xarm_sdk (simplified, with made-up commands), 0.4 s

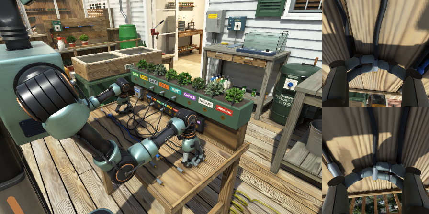R 531 -285 0, 7 -20 -98, 100 4 6, 5, tips 0 -13 129, 12 9 129, -12 10 131. L 504 356 2, 4 28 -96, -100 -5 -6, 6, tips 0 12 129, 12 -10 130, -12 -12 131. Base. Camera 45 -707 629, 52 71 -47, 80 -60 -3
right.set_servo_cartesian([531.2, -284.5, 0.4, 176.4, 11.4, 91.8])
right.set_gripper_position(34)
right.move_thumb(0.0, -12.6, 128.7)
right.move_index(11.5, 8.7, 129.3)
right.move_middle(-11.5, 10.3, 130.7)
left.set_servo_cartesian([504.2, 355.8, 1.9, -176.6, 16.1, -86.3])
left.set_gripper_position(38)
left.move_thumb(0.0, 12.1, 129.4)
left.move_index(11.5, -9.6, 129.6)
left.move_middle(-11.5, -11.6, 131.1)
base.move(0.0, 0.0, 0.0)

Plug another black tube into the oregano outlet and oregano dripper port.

right.set_servo_cartesian([530.7, -281.5, 19.9, 176.4, 11.4, 91.8])
right.set_gripper_position(0)
right.move_thumb(0.0, 8.0, 113.2)
right.move_index(11.5, -7.8, 119.3)
right.move_middle(-11.5, -9.2, 118.7)
left.set_servo_cartesian([503.8, 351.1, 21.3, -176.6, 16.2, -86.4])
left.set_gripper_position(0)
left.move_thumb(0.0, -8.8, 113.5)
left.move_index(11.5, 7.0, 119.7)
left.move_middle(-11.5, 8.9, 118.6)
base.move(0.0, -0.1, 0.0)
